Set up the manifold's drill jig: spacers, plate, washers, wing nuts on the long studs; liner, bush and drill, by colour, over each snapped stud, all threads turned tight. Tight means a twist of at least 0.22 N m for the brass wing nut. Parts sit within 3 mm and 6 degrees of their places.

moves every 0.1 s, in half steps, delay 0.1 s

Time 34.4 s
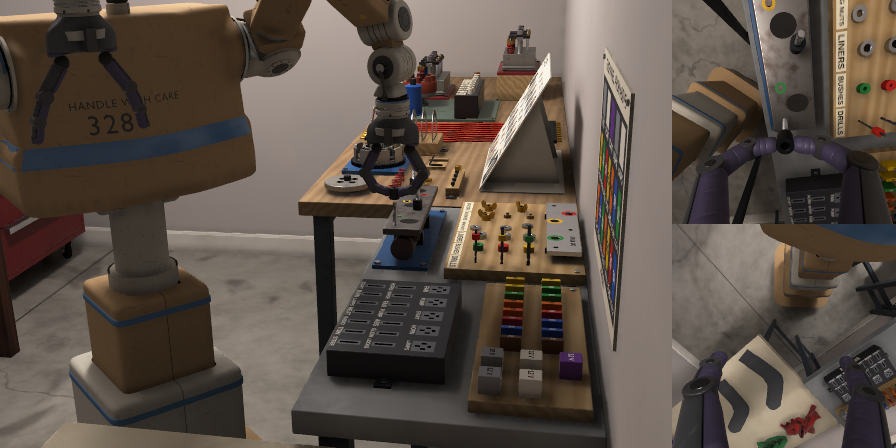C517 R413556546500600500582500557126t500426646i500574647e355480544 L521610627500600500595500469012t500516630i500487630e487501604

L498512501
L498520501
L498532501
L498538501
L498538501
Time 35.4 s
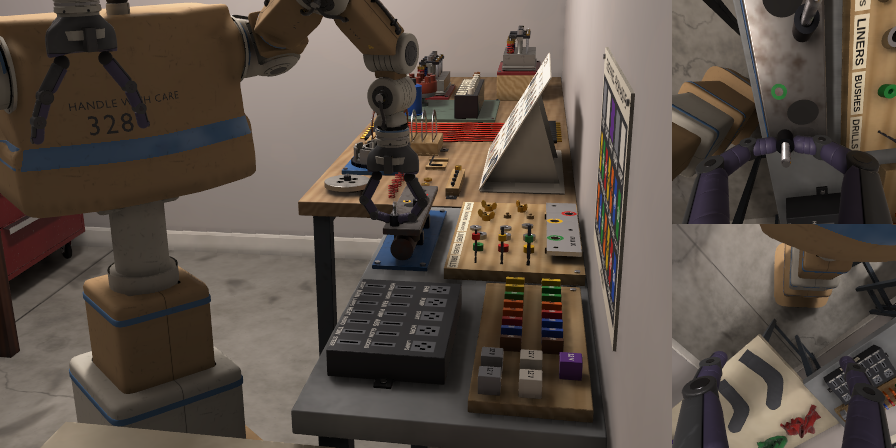C517 R413556546500600500582500557126t500426646i500574647e355480544 L521622627500600500595500469012t500516630i500487630e494512600

hold
Lt500495497i500509496
Lt500498499i500503499
L498496501t500501500i500499500
L498492501t500503500i500497500
L499486503500498500500t500505500i500495500
L502466503500492500500t500517500i500482500e490468514
L511442502498482501500t500517507i500473515
L535426505497464499500t500522515i500471516
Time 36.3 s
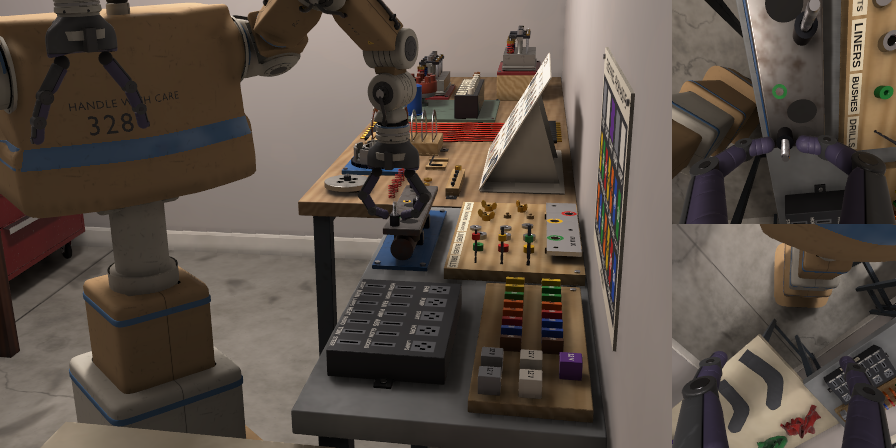C517 R413556546500600500582500557126t500426646i500574647e355480544 L521619627500600500596500471028t500524630i500480631e493509601

L563426510497446499500t500518514
L590450514498434501500
L603480516498430501500
L615506518497428499500
L622522518498426497500t500501500e591528554
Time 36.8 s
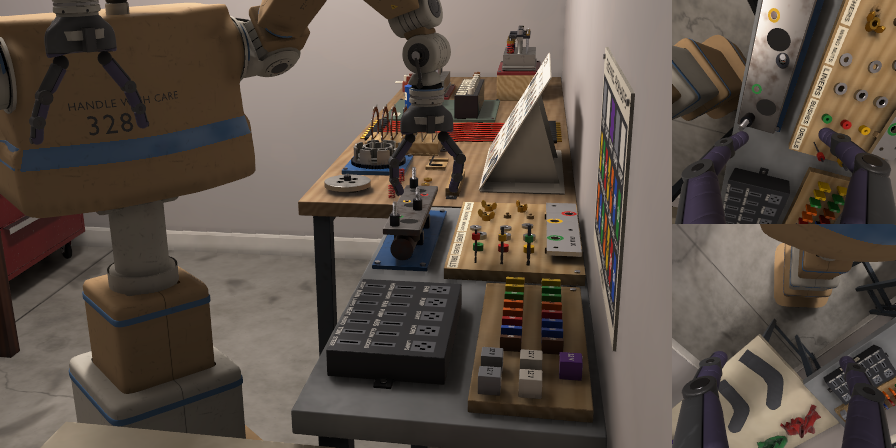C517 R413556546500600500582500557126t500426646i500574647e355480544 L539605629500600498598501518082t500549646i500451647e499500612

L619532518498428497500t500501500
L618532516497430495500
L615532515497430495500
L617534514498430494500
L611538513498434494500
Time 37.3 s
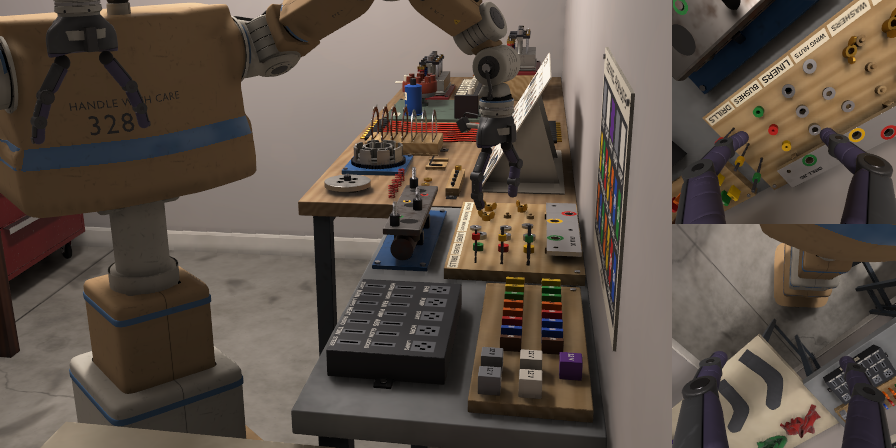C517 R414556546500600500582500557126t500426646i500574647e355480544 L571613633502600497566501575083t500550646i500450647e522510627

L603538512498438494500e557588558
L577536510498452494500e542586544
L548532506499470496500e527572528
L523518501498486497500
hold
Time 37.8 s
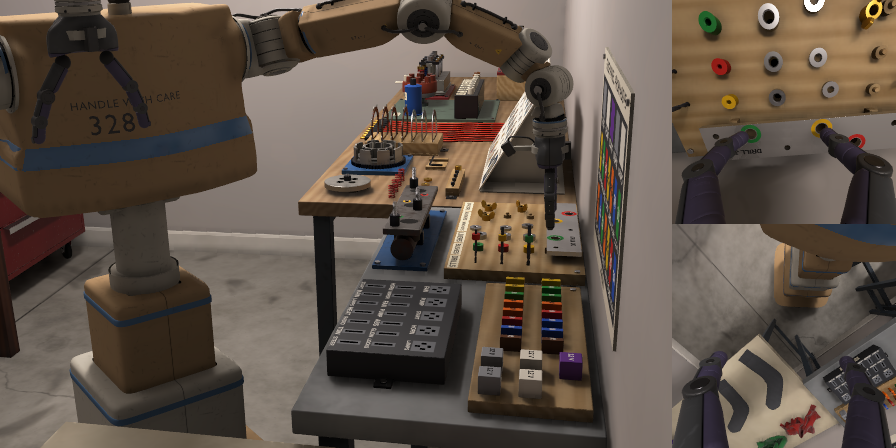C517 R414556546500600500582500557126t500426646i500574647e355480544 L595623636506600499525500597083t500550646i500450647e535530641

L497496499499500498500
hold
L496498501
L497510499
L498520501e507532500
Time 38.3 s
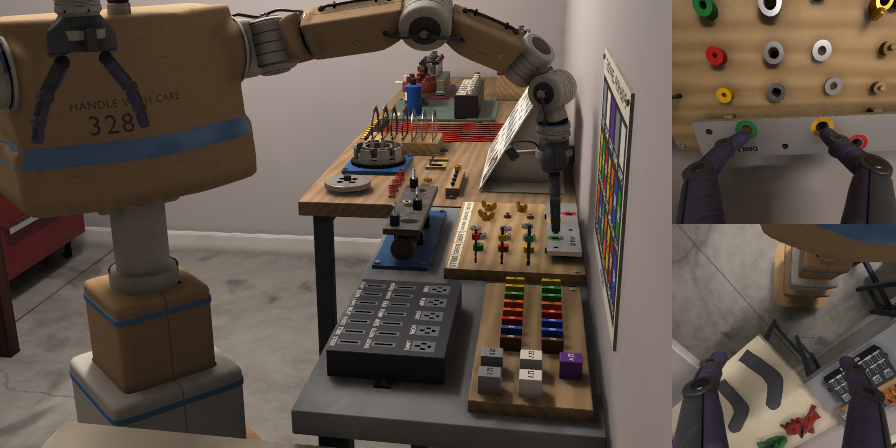C517 R413556546500600500582500557126t500426646i500574647e355480544 L596624636506600498523500597083t500550646i500450647e536532642

L497524502e507534500
L494520502500498500500e504530502
L491510501499498503500e506526508
L489502502502500506500i500499500
L485500503501500509500
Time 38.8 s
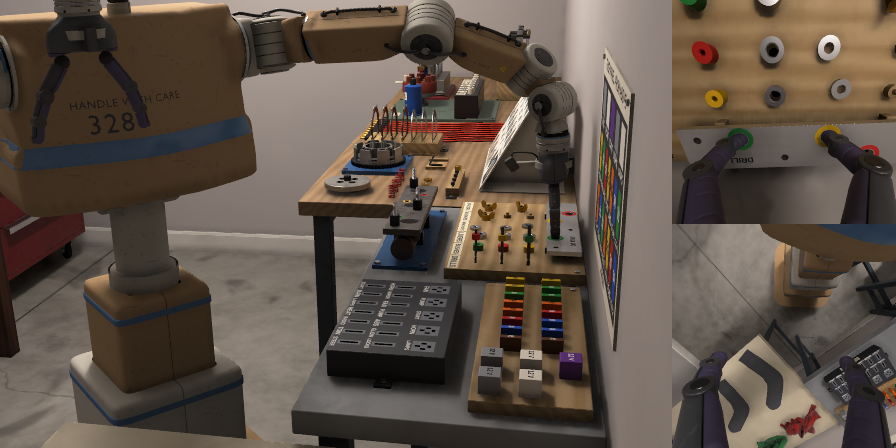C517 R413556546500600500582500557126t500426646i500574647e355480544 L596629636505600499522500598081t500550646i500452647e537538642

L485500503501500509500t500501500i500498500
L488500504502500506500
Lt500502500i500497500
hold
hold
Li500497500
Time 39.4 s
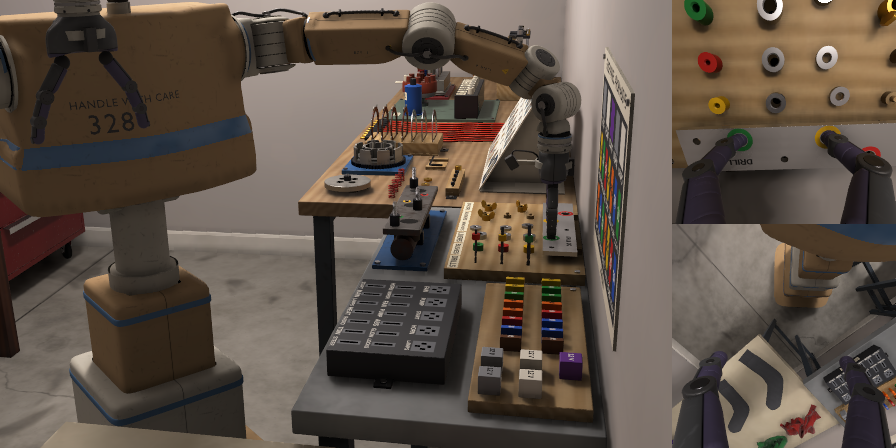C517 R413556546500600500582500557126t500426646i500574647e355480544 L594629636500600499522500598081t500549646i500451647e538540645

Lt500495500i500508500
Lt500479498i500531496
L494498502t500465493i500550486
Lt500462491i500555482
Lt500460490i500556481
L496492501
L496486501
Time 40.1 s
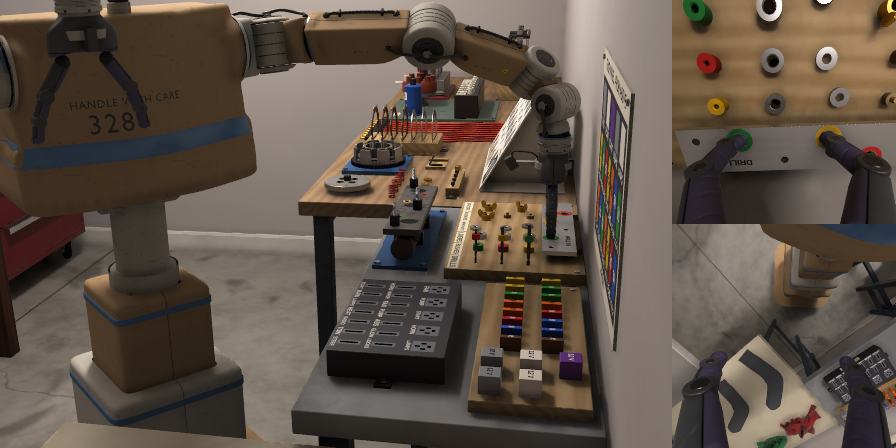C517 R414556546500600500582500557126t500426646i500574647e355480544 L594630637500600500522500598076t500546646i500454646e538540645

L496478501
L491472501
L475468503
L458466507
L439460510
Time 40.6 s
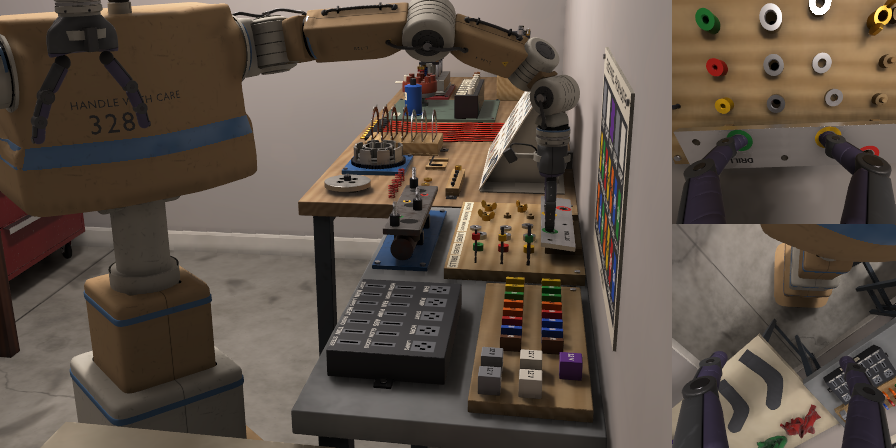C517 R414556546500600500582500557126t500426646i500574647e355480544 L592626637500600499522500598076t500546646i500454646e537535642

L424458516
L410458521
L397460523
L392460523
L391460524
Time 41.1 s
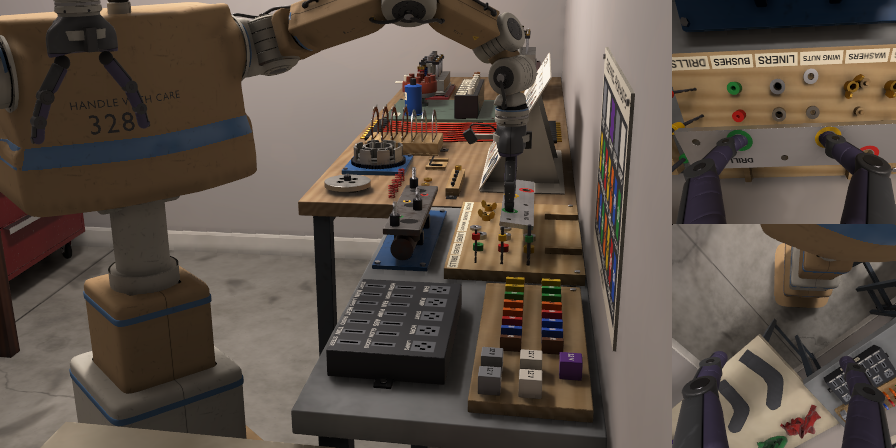C517 R413556546499600500582500557126t500426646i500574647e355480544 L573617641501600499522501598076t500546646i500454646e526518626

L392462523
L394464522
L394466522
L398470522
L406474519
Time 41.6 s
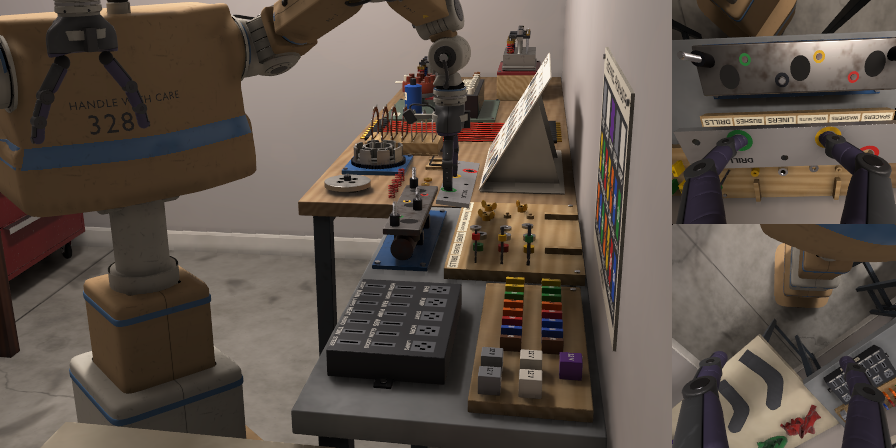C517 R413556546499600500582500557126t500426646i500574647e355480544 L546608647501600499522500598076t500546646i500454646e512508615

L419482517
L437492514
L455500512
L473500507
hold
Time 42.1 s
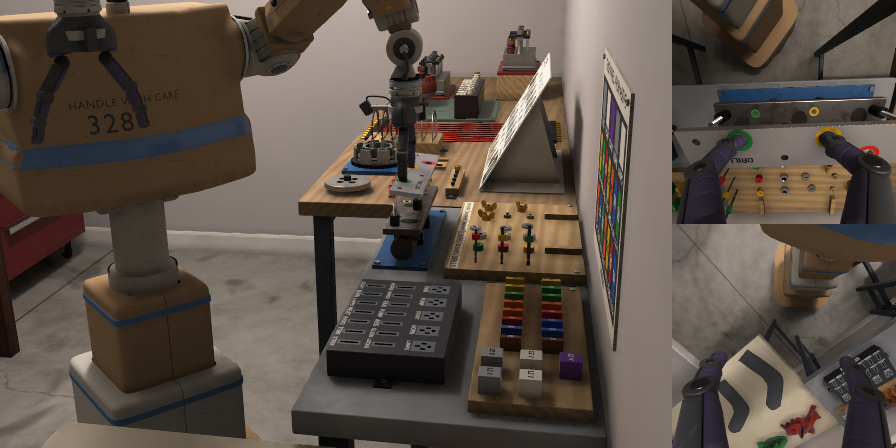C517 R413556546500600500582500557126t500426646i500574647e355480544 L528605651501600500522500598076t500546646i500454646e505504612

hold
hold
L497504502
L498510504
L498510504
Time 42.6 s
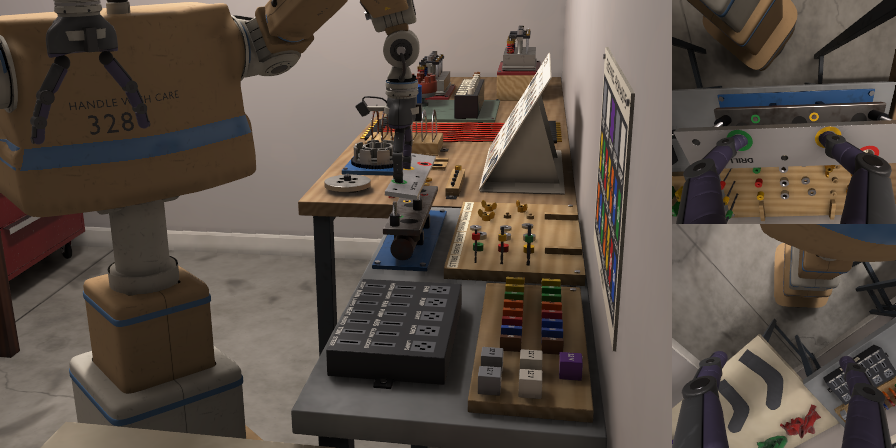C517 R413556546500600500582500557126t500426646i500574647e355480544 L527606651500600500522500598076t500546646i500454646e505504612

L498506501
L497504499
L496504501
L496504501
L498506501
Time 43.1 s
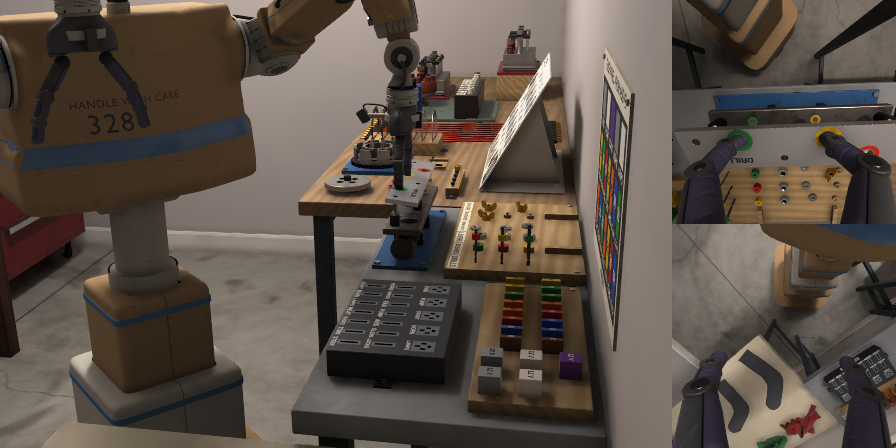C517 R413556546500600500582500557126t500426646i500574647e355480544 L527609652500600500522500598076t500546646i500454646e508507612

L498502501
hold
hold
hold
L496502501
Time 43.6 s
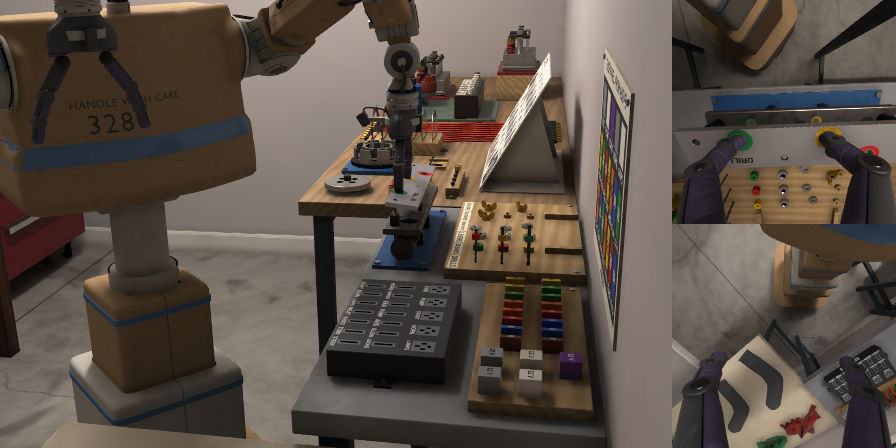C517 R413556546500600500582500557126t500426646i500574647e355480544 L527610652500600500522500598076t500546646i500454646e509508612

L497508499
L498512501
L498510501
L498512501
L498510501
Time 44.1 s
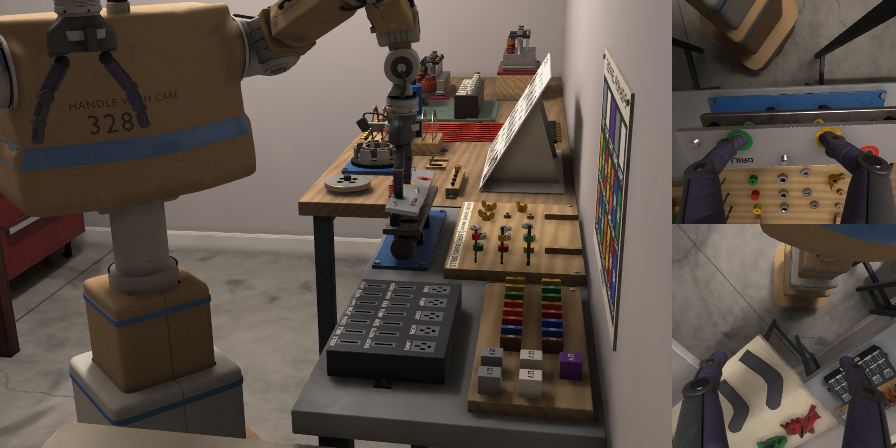C517 R413556546500600500582500557126t500426646i500574647e355480544 L527613652500600500522500598076t500546646i500454646e511511612

L497504499
hold
L496496501
L497496502
L497498502t500470495i500544489
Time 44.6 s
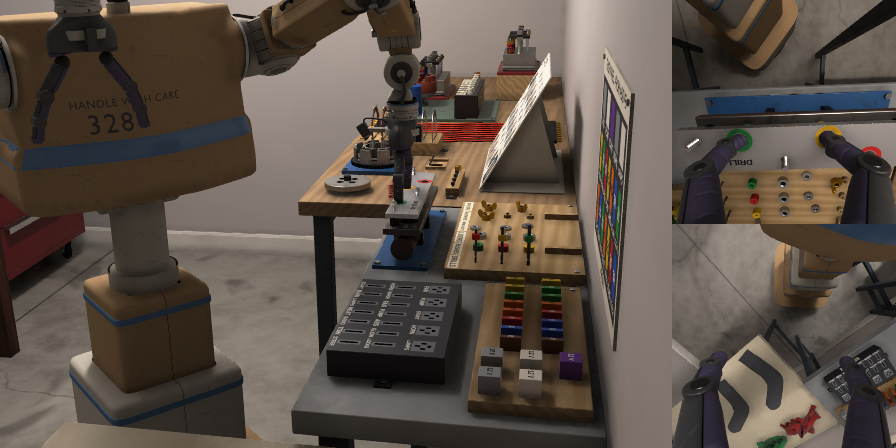C517 R413556546500600500582500557126t500426646i500574647e355480544 L527615652500600500522500598076t500546646i500454646e511513612

Lt500490499i500516499
L498496501t500501500i500499500
Lt500503500i500497500
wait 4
L497494499t500502500i500498500
L497490499
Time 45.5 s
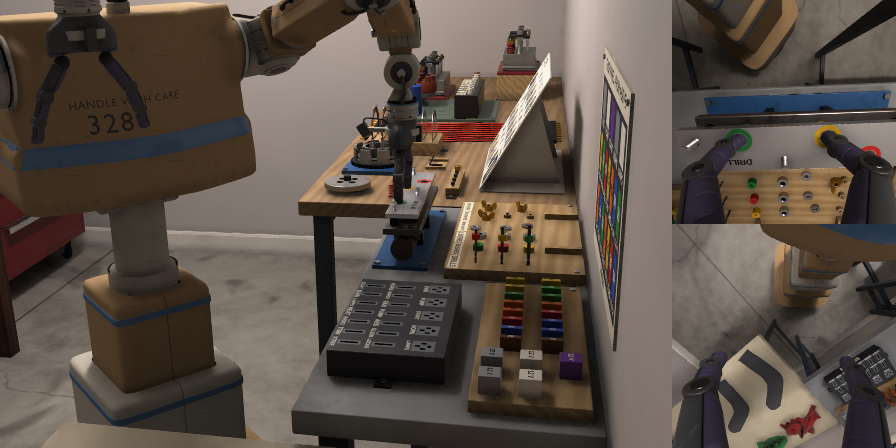C517 R413556546500600500582500557126t500426646i500574647e355480544 L527615652500600500522500598081t500549646i500451646e512513612

L497484502
L497474502
L497466502i500501500
L497460499
L497460499t500499500
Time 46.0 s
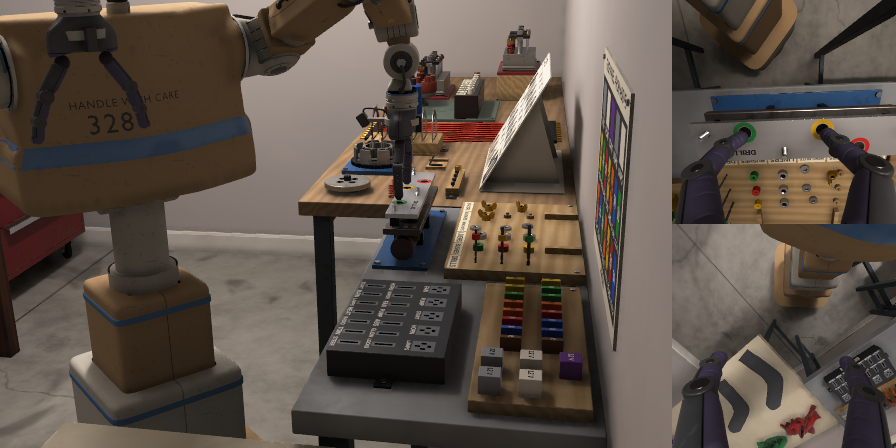C517 R413556546500600500582500557126t500426646i500574647e355480544 L527610652500600500522500598084t500550646i500450646e509509612

L497472499
hold
hold
hold
L517500503500512500500t500491496i500513491
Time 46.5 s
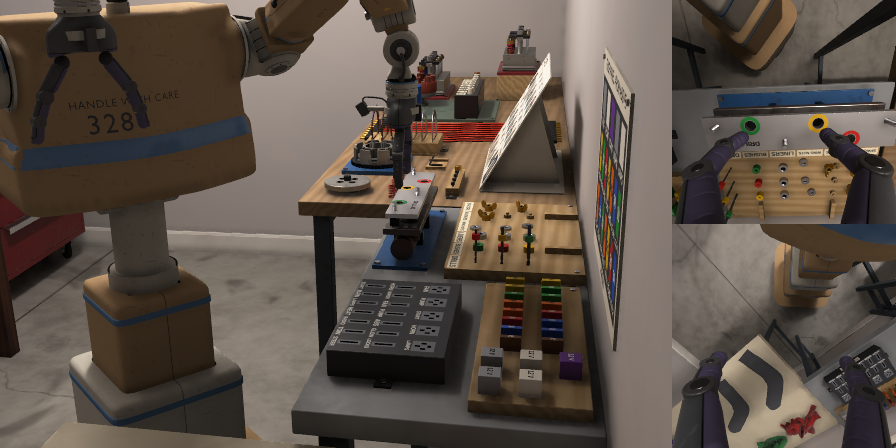C517 R413556546500600500582500557126t500426646i500574647e355480544 L527605652500600500522500598083t500550646i500451646e505505612

L538502506500526500500t500489492e517504515
L555514506500538500500t500491492i500515486
L565526506500544500500t500490490i500511491
L573536508499548498500t500490491i500510494
L573542508499550498500i500502498
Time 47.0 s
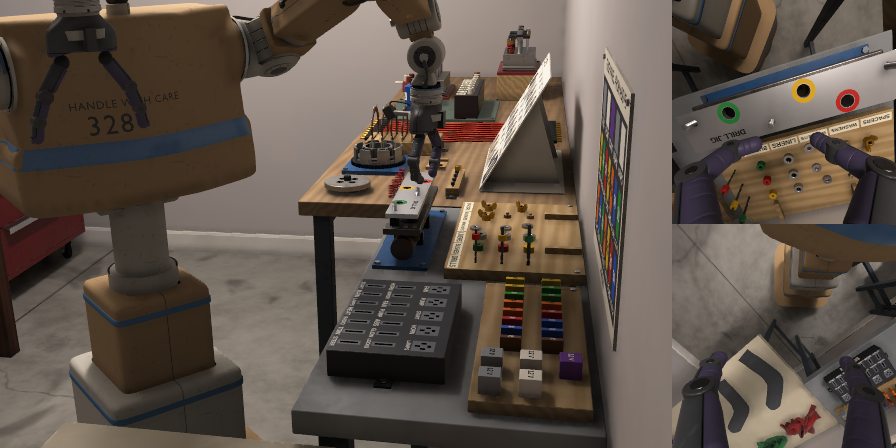C517 R413556546500600500582500557126t500426646i500574647e355480544 L539610653499600500549500587047t500534634i500471632e512508615

L573548508499550498500t500496497i500503499
L571550507501548497500t500497499i500502500
L559550505501540497500t500504504i500505498
L549552505501534497500t500497500i500501500
L532546504499522498500
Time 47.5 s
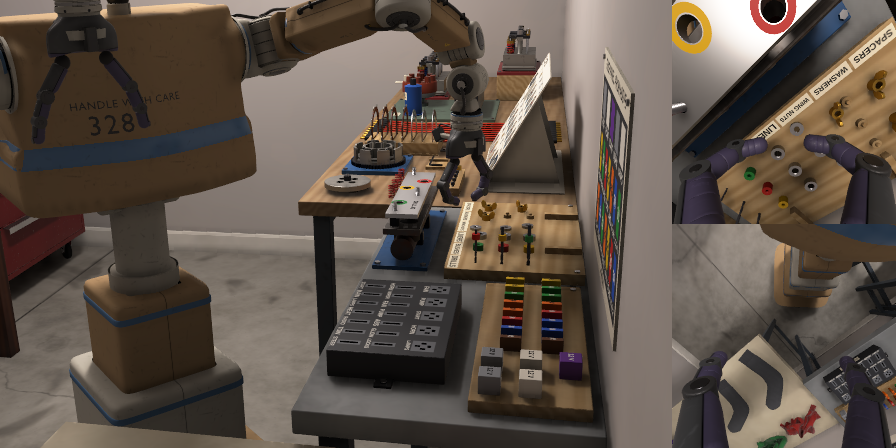C517 R414556546500600500582500557126t500426646i500574647e355480544 L558623654499600500580501560037t500530632i500476630e524521622

L517536503499514498500t500496498
L506518501
L500504500
hold
hold
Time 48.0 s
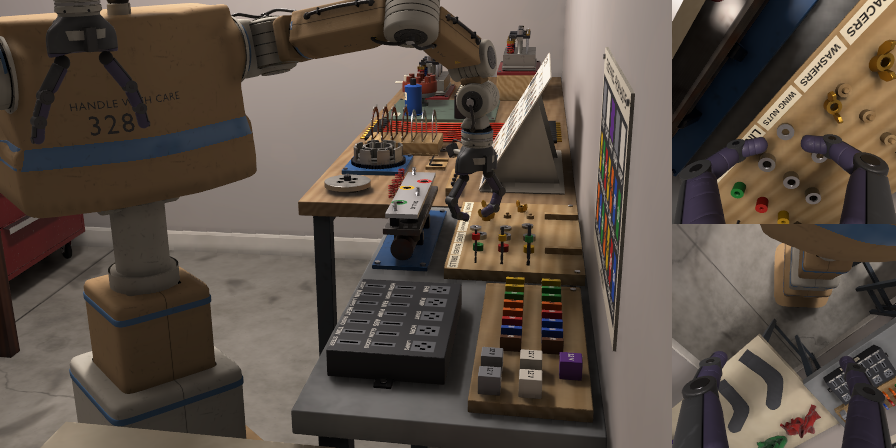C517 R413556546500600500582500557126t500426646i500574647e355480544 L562630654500600500585500553034t500526630i500475630e528529625

hold
hold
L498520501t500496500i500505500
L497538502
L497530502i500505500
L498508501t500497500i500505500
